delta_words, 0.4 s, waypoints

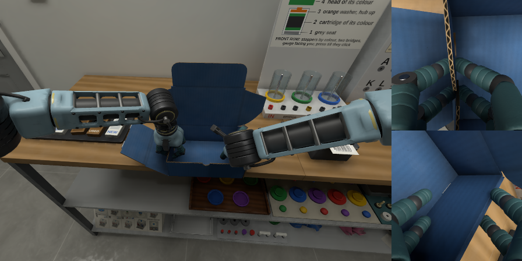R 137 454 398, 18 73 66, 58 -62 52, 64, tips 18 -35 131, 19 45 131, -19 35 131, -19 -41 131. L -76 479 400, 2 98 21, 100 0 -8, 0, tips 19 3 130, 19 -9 130, -19 -6 129, -19 7 130. Base. Camera 1351, 0 69 72, 100 0 0

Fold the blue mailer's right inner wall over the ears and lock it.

R right 4 down 11 away 1 tipnear 3 tipright 1 close 17t500499500i500452488m500501500r500505501 L down 3 away 2 tipaway 0 open 1t499478486i500534476m500528481r500468477 B500500500
